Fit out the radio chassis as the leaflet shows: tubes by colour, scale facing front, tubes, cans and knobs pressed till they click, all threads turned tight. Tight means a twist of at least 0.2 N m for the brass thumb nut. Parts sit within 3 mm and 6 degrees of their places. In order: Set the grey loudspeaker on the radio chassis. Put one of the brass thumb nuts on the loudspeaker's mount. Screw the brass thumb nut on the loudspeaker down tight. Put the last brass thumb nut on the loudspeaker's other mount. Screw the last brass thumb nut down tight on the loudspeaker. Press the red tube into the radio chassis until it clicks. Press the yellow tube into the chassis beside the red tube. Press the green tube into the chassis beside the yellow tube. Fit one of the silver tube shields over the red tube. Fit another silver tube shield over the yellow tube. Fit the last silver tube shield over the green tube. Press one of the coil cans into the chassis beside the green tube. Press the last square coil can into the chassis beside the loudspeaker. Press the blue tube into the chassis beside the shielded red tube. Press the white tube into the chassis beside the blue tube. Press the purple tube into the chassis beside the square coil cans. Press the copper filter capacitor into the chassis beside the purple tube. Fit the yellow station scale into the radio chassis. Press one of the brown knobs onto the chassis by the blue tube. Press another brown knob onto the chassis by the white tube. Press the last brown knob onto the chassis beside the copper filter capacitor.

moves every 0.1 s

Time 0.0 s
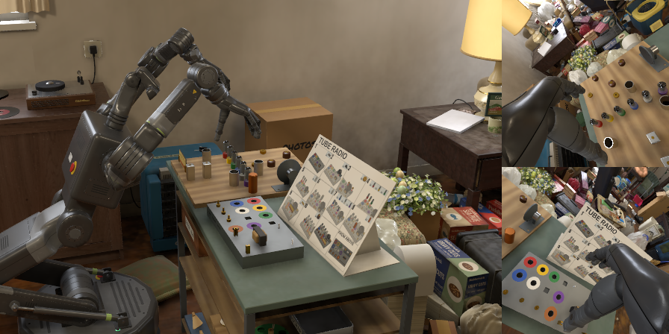C523 R492666711500600500593500536096t515488623i521606624m504606625r487607622l472604602e420668668 L467668823500600500407500464096t515512623i521394624m504394625r487393622l472396602e407653876

R499499501 L499499501
R497495500 L497495500
R496487499500500499500e497490499 L496488499500500499500e507499498
R495479499e493479496 L495479499e509495497
R494473499500500499500e491470496 L494473499500500499500e507489495
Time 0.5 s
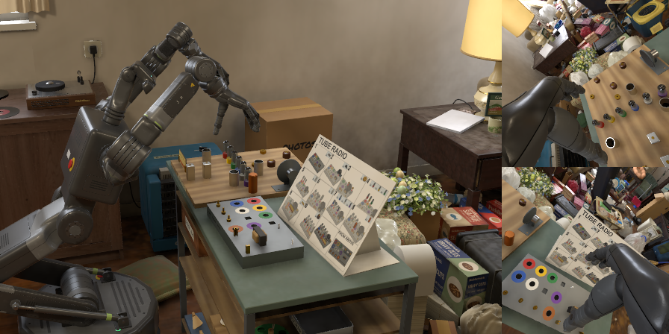C523 R491660710501600500593499536096t515488623i521606624m504606625r487607622l472604602e419663668 L466661822501600500407501464096t515512623i521394624m504394625r487393622l472396602e409651875

R496471500500500499500e492467499 L496471500501500499500e505487493
R499473501e493468500 L499474501e503486492
R500478501e495472499 L500479501e501486494
R500479501e495472499 L500479501e500486494
R500478501e494472499 L499479501e500485494
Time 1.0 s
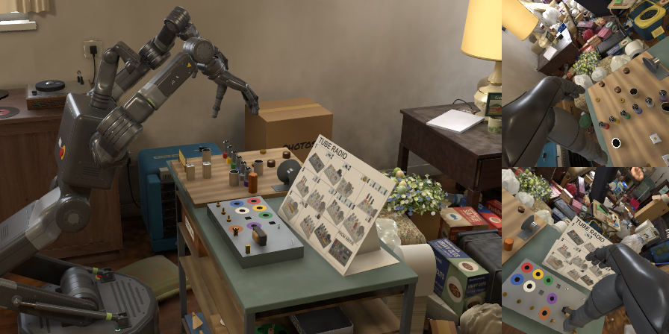C523 R490648710501600500593499536096t515488623i521606624m504606625r487607622l472604602e415646667 L466649822501600501407502464096t515512623i521394624m504394625r487393622l472396602e409643872

R499479501e495472499 L499480501e500486494
R500480501e496473499 L500481501499500500500e500487494
R500481501500500500500e497474499 L501482501e501488494
R501483502500500501500e497474500 L501483502500500501500e502490493
R502486502e498476499 L502486502e502492494
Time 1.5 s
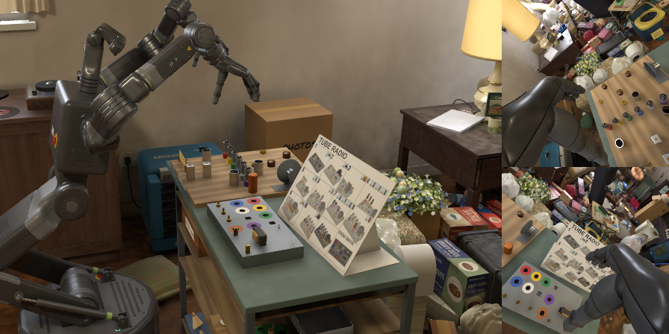C523 R491638710500600500593499536096t515488623i521606624m504606625r487607622l472604602e412631667 L466639823501600500407501464096t515512623i521394624m504394625r487393622l472396602e409636869

R502492502e500485498 L502494502e502496497
R501498502500500500500
L500501502
hold
L498497500499500500500
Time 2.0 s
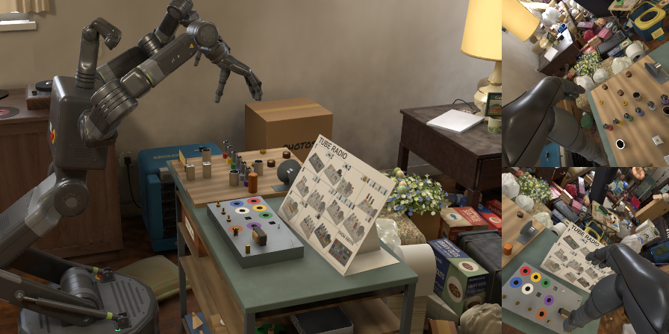C523 R492637711500600500593500536096t515488623i521606624m504606625r487607622l472604602e412627667 L468638823500600500407500464096t515512623i521394624m504394625r487393622l472396602e410636869

hold
L497497500500500500500
Ri501500500r500494501l500499500
Ri502500500m501500500r500467498l502482507
Rm502500500r502439474l505451500
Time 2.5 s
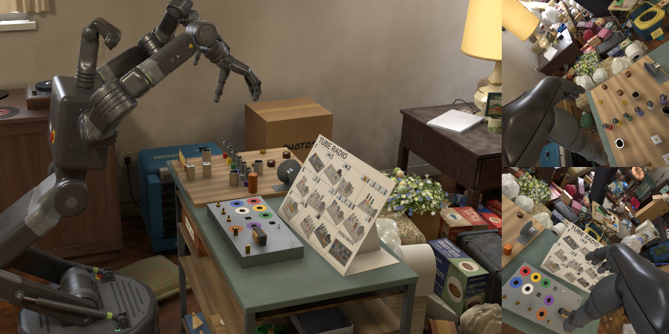C523 R492636711500600500593500536096t515488623i523605624m505606625r487583622l473592607e412627666 L468638823500600500407500464096t515512623i521394624m504394625r487393622l472396602e410636868

Ri502500500m502500500r502446453l507438474
Rr504471453l505458454
Rr502494474l503485462
Rr500499492l500501483
Rr500500495l501501493
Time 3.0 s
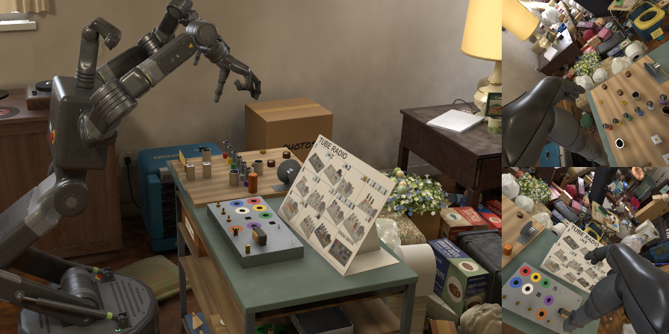C523 R492636711500600500593500536096t515488623i524605624m506606625r490540570l478539563e412627666 L467638823500600500407500464096t515512623i521394624m504394625r487393622l472396602e410636868

R498503500t500505501i500492501m500495500r500501496 L496500504
R496514499500502500500t500510501i500486501m500489500 L490501510e491497513
R494527498500503499500t500511501i500486500m500488500 L482503519e481493525
R491540497500504498500t500513500i500489500m500488500 L473505528e470490535
R490550496501505498500t500512500i500495500m500488500 L467507534e463492540
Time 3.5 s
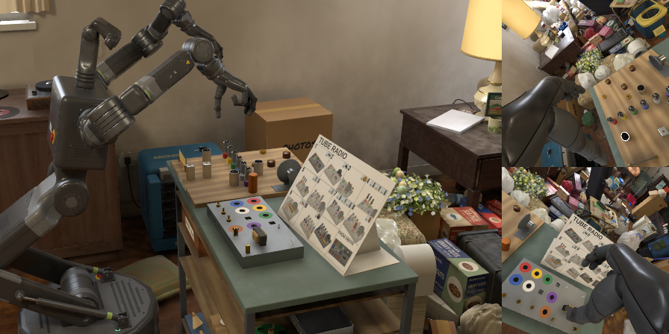C523 R490651709502600500595498531071t515503624i524588625m506591625r490541567l479539559e411636660 L459640832500600500407500464096t515512623i521394624m504394625r487393622l472396602e402633879

R490553496501505499500t500505500i500495500m500495500 L465507536e456490539
R491552497500505499500t500505500m500495500 L466507535e453491535
R492545499499504499500t500509500i500496500m500496500r500500499 L470507531e456493528
R493542499499504499500t500501500i500499500m500499500e531589511 L473506529e459496524
R493544498500505499500t499500500m500499500e520584519 L472505530e461503522
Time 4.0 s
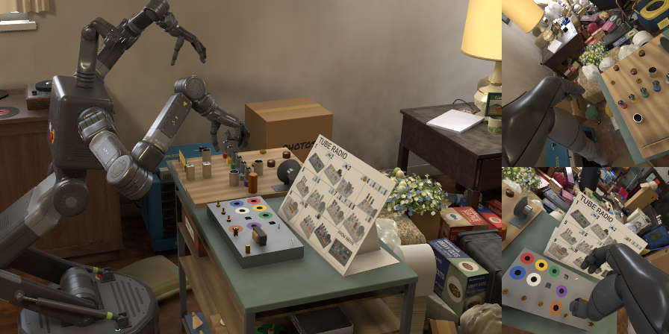C523 R486677708505600502597495523058t515511624i524583625m506584625r490540566l479539559e421677657 L443644849500600500407500464096t515512623i521394624m504394625r487393622l472396602e378630896

R491552496500506499500t500498500e499572515 L469507532e464512523
R494552501500509499500e486551509 L473506528
R500548509500513500500e487532506 L480503520
R509536519502515501500e501510505 L488501511
R517519528503516501500e518490505
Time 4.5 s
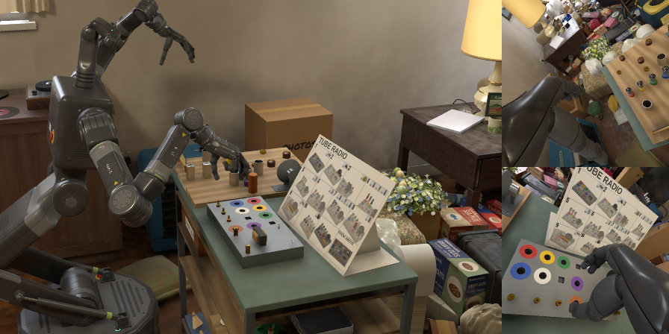C523 R486700712506600503600494505058t515510624i524583625m506584625r490540566l479539559e420702663 L433647860500600500407500464096t515512623i521394624m504394625r487393622l472396602e365635905

R521505531503516500500e528479507
R520499530503516500500e533481514 L500499501
R519496529504515500500e536495525
R521495532505515500500e540502534
R524495537505517500500e542497538
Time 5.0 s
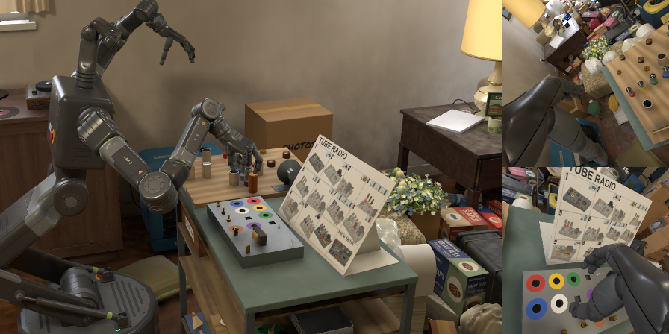C523 R499701731507599509596496472058t515510624i524583625m506584625r490540566l479539559e438696673 L433647860500600500407500464096t515512623i521394624m504394625r487393622l472396602e365635905

R525494539504518499500e539490539
R525493540504519498500e536484540
R524493539504519498500e531480539
R525494539504518498500e528478540
R525494540504518498500e525476541
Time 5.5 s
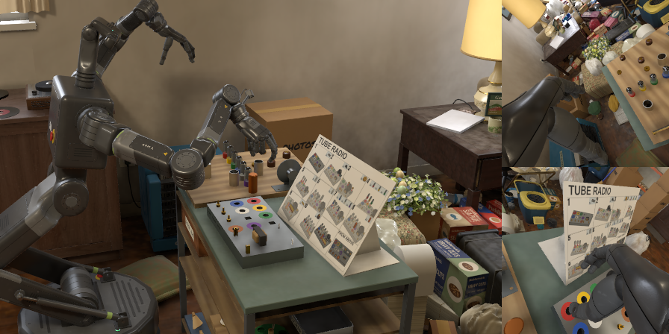C523 R513698750512599512582497443058t515510624i524583625m506584625r490540566l479539559e456688695 L433647860500600500407500464096t515512623i521394624m504394625r487393622l472396602e364635905

R525495539504519498500e522474542
R525494539504519497500e518472544
R524494539504518496500e514472546
R524494539504518496500e511477552
R525494539504518496500e507485559
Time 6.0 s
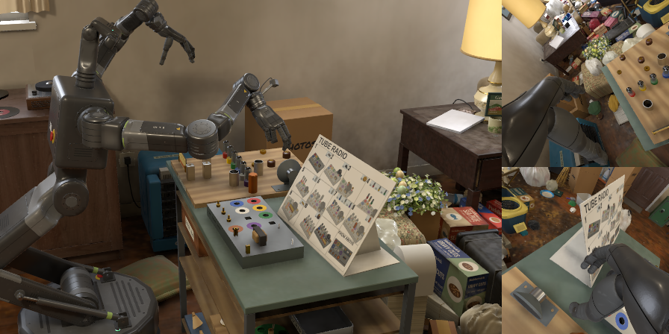C523 R529695773522597513554498416058t515510624i524583625m506584625r490540566l479539559e466673720 L433647860500600500407500464096t515512623i521394624m504394625r487393622l472396602e364635905

R524498538504518496500e503489564
R523502536503517497500
R516516527502512497500
R507536514501506498500
R503543503 L499499498
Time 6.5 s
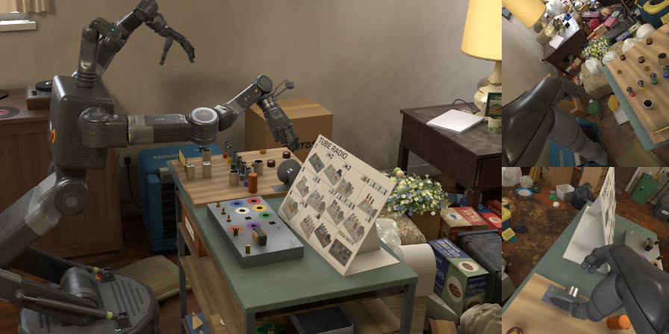C523 R538705787529595510535500406058t515510624i524583625m506584625r490540566l479539559e465672747 L433647861500600500407500464096t515512623i521394624m504394625r487393622l472396602e364635905

R501534499
R499519499
R498507499
hold
hold
hold
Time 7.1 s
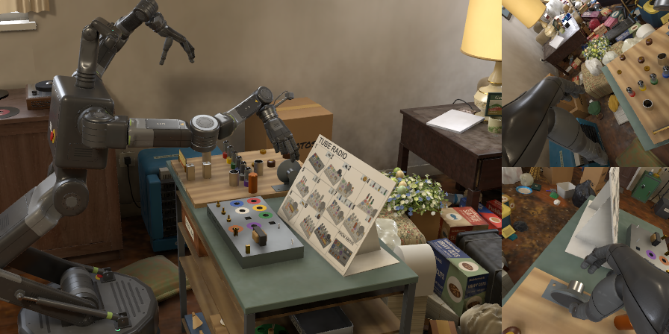C523 R538712787529595511535500406058t515510624i524583625m506584625r490540566l479539559e465678746 L433647860500600500407500464096t515512623i521394624m504394625r487393622l472396602e364635905

hold
hold
R499498498 L499498498
hold
L499498498
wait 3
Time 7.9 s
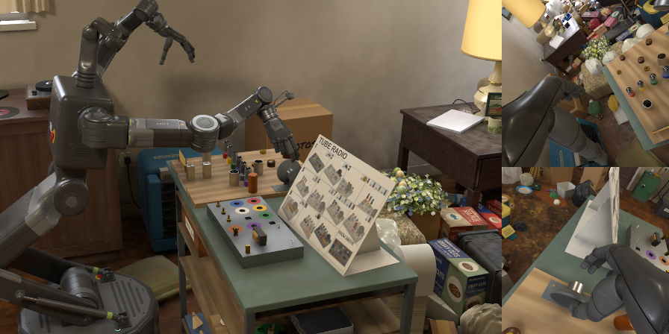C523 R538712787529595511535500406058t515510624i524583625m506584625r490540566l479539559e465678746 L433647860500600500407500464096t515512623i521394624m504394625r487393622l472396602e364635905

Re499505504
Re497512507
Re496516509
Re496517510 L499499499
R499499499e495516510
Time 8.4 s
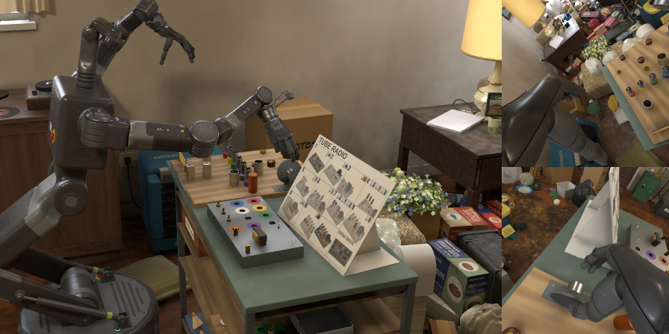C523 R538712787529595511535500406058t515510624i524583625m506584625r490540566l479539559e463684748 L433647860500600500407500464096t515512623i521394624m504394625r487393622l472396602e364635905

Re494514511
Re494513512
Re493513513
Re493512513
R499499499500501499500
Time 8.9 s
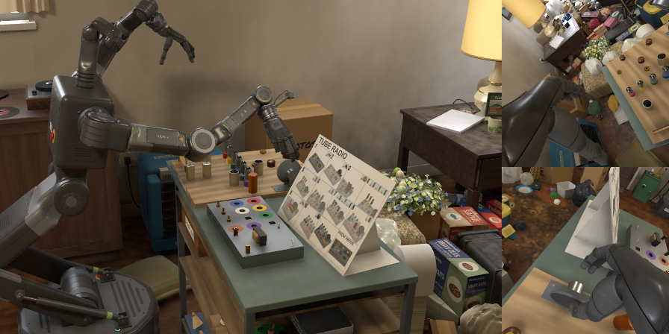C523 R538712787529595511535500406058t515510624i524583625m506584625r490540566l479539559e460691754 L433647860500600500407500464096t515512623i521394624m504394625r487393622l472396602e364635905

hold
hold
hold
R503504500500501500500
R506509500500502501500
R504514500
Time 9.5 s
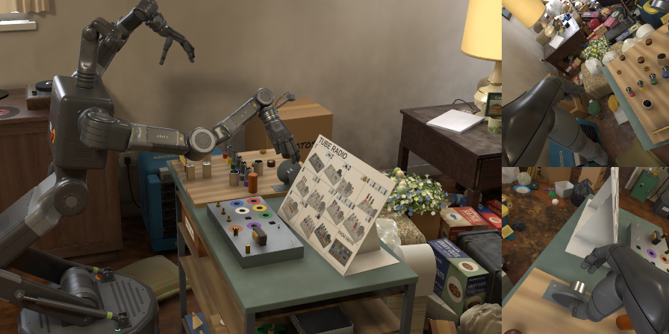C523 R539714787529595510533500406058t515510624i524583625m506584625r490540566l479539559e459691756 L433647860500600500407500464096t515512623i521394624m504394625r487393622l472396602e364635905

R501516499
R499519499
R499518499t500503500i500497500m500497500
R499517499t500505500i500495500m500495500
R500513499t500505500i500495500m500495500
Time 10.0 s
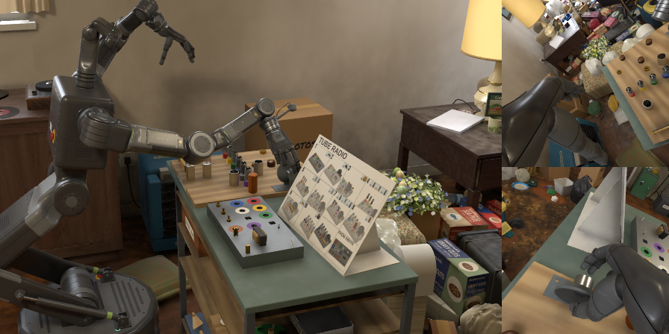C523 R540724787529595510533500405053t515513624i524581625m506581625r490540566l479539559e458695757 L433647860500600500407500464096t515512623i521394624m504394625r487393622l472396602e364635905

R499507499t500504500i500495500m500495500
R499502499t500504500i500495500m500495500
R499499499t500504500i500495500m500495500
Rt500504500i500495500m500495500
Rt500504500i500501500m501500500
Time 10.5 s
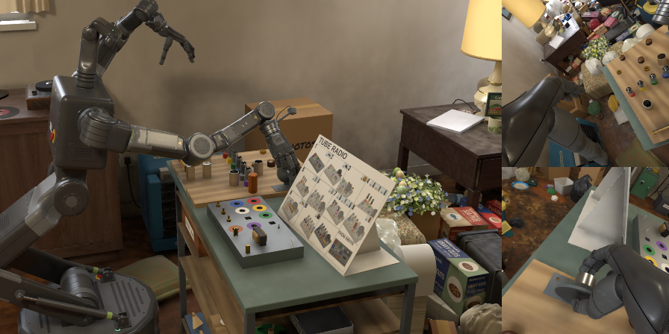C523 R540726787529595510533500405040t515518624i524574625m506574626r490540566l479539559e458696756 L433647860500600500407500464096t515512623i521394624m504394625r487393622l472396602e364635905

Rt499500500i500499500m500499500
Rt500510498i499494499m500494498r500500499l500500499
Rt501520495i499487497m499488496r500500497l500500498
R499497499t503528492i498485497m499485495l500500497
R498488498r500500497
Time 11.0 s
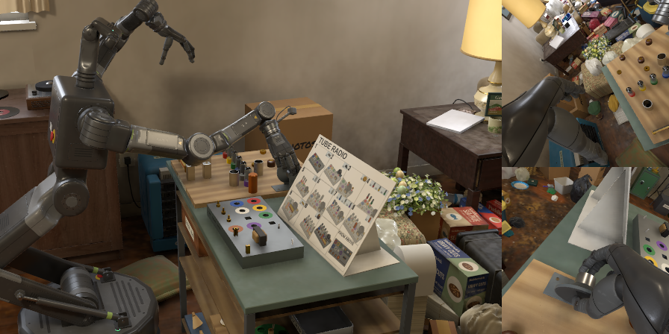C523 R540726787529595510533500405037t515521624i524572625m506573625r491540563l479539557e458696757 L433647860500600500407500464096t515512623i521394624m504394625r487393622l472396602e364635905

R496477495500499500500t503528492i498485497m500485496r500500497l501501497
R490471485500494500500
R482472475500489500500r499500497l501501498
R477478465500485500500r499500497l500500498
R474483460501482500500
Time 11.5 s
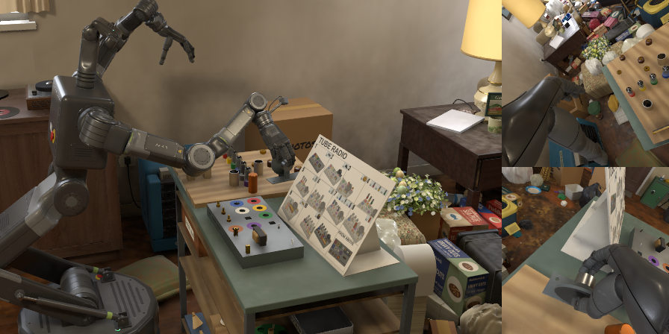C523 R534715781528595513543500410036t515521624i523572625m506572626r490540560l479540554e459702742 L433647860500600500407500464096t515512623i521394624m504394625r487393622l472396602e364635905

R474488456500481500500r500501498l500500498
R475489456500481500500
R478489456500480501500e489510443
R482490456500480501500r500501499l500501499e487505444
R485491455500481500500e483503446
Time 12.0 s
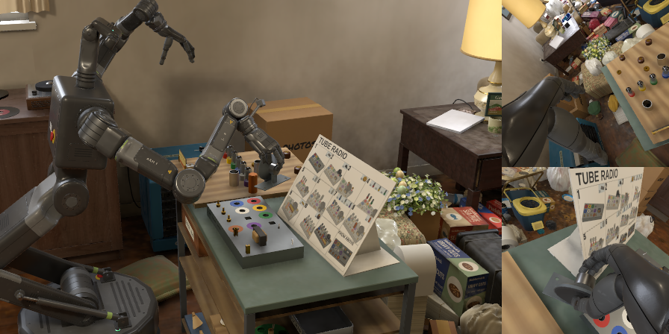C523 R521709756521595523574500433036t515521624i523572625m506572626r490541557l479540552e454711712 L433647860500600500407500464096t515512623i521394624m504394625r487393622l472396602e364635905

R487492455500481500500
R490492455500480501500r500501499l500501500
R492494455500481501500
R495494456500481500500
R497494456500481500500
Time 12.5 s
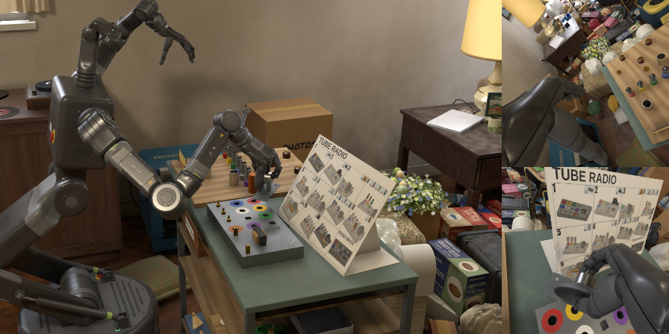C523 R516706732511595529593500464036t515521624i523572625m506572626r490543556l478542551e441710686 L433647860500600500407500464096t515512623i521394624m504394625r487393622l472396602e365635905

R499495455500481500500
R502497455500481500500
R505497454500481500500
R507498454500481499500
R509499454500481499500
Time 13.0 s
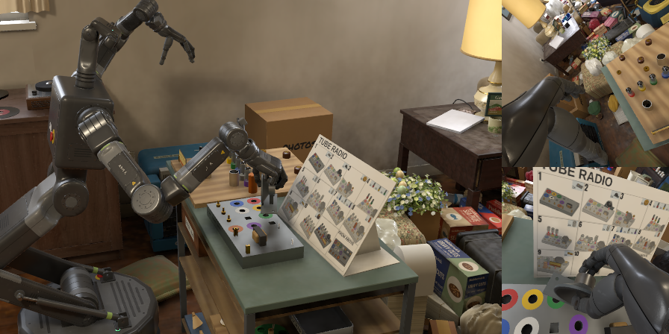C523 R518706708500595531600500499036t515521624i523572625m506572626r490543556l478542551e432705673 L433647860500600500407500464096t515512623i521394624m504394625r487393622l472396602e365635905

R512500454500481500500
R514501455499482500500
R515505457499482499500
R511511469499487499500
R505517484499493500500
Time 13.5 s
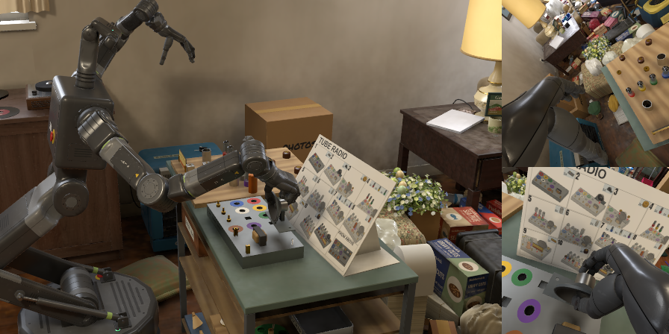C523 R524708686491595530596500530036t515521624i523572625m506572626r490543556l478542551e438696673 L433647860500600500407500464096t515512623i521394624m504394625r487393622l472396602e364635905

R500514495
R499505499
hold
hold
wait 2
R498497501
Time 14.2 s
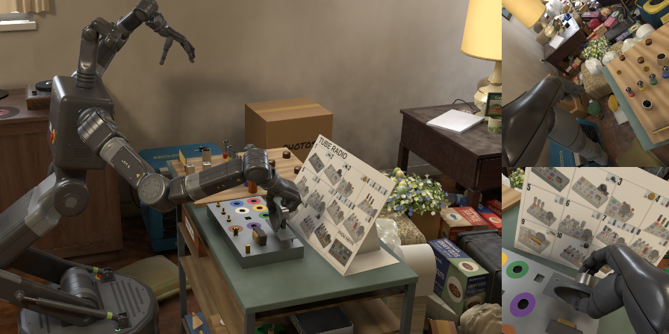C523 R525713683489595529594501533036t515521624i523572625m506572626r490543556l478542551e438696673 L433647860500600500407500464096t515512623i521394624m504394625r487393622l472396602e364635905

R498497503
hold
hold
hold
hold
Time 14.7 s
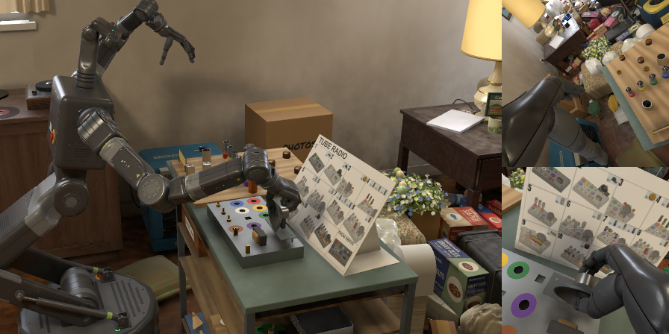C523 R525713684489595529594501533036t515521624i523572625m506572626r490543556l478542551e438697673 L433647860500600500407500464096t515512623i521394624m504394625r487393622l472396602e364635905

R500498501499499500500
R502498501498498500500
R501500501
R499501500499500499500
R499502500
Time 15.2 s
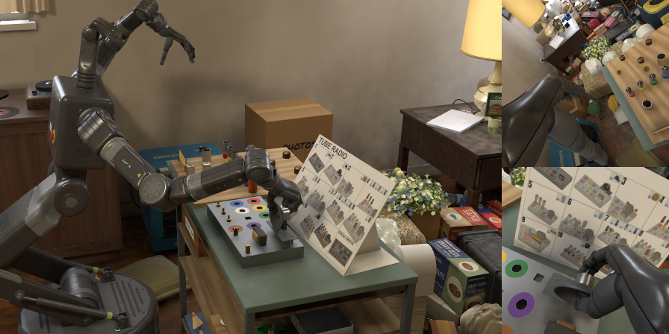C523 R526715684489596527594501534036t515521624i523572625m506572626r490543556l478542551e439696674 L433647860500600500407500464096t515512623i521394624m504394625r487393622l472396602e364635905

R499502500
R499503501
R498503501
R498502501
R499502500
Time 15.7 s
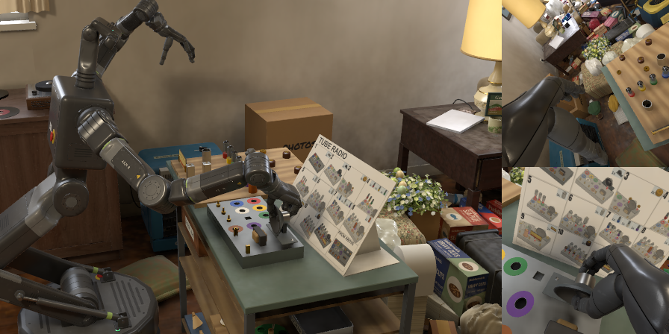C523 R526717684489596527594501534036t515521624i523572625m506572626r490543556l478542551e438698674 L433647860500600500407500464096t515512623i521394624m504394625r487393622l472396602e364635905

R499502500
R499503500
R498502501
R498502501
R499502500
